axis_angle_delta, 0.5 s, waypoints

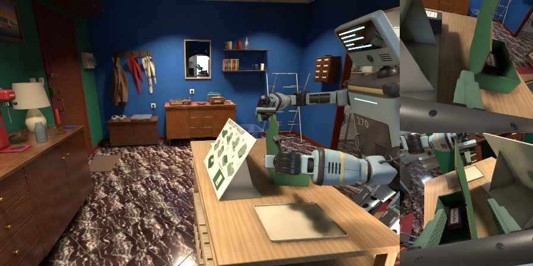R 550 -138 1070, 1 93 -37, 100 -1 0, 70. L 579 231 985, -1 -93 -37, -100 1 1, 0. Base. Camera 786 1101 1351, 12 -95 -28, -99 -12 -1

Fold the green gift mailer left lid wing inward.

right position: -0.1 7.5 -0.5; rotation: -0.18 0.01 0.98 0.1; gripper: 5.0
left position: 0.0 0.0 0.0; rotation: 0.95 0.26 0.16 0.1; gripper: 0.0
base: 0.0 0.0 0.0
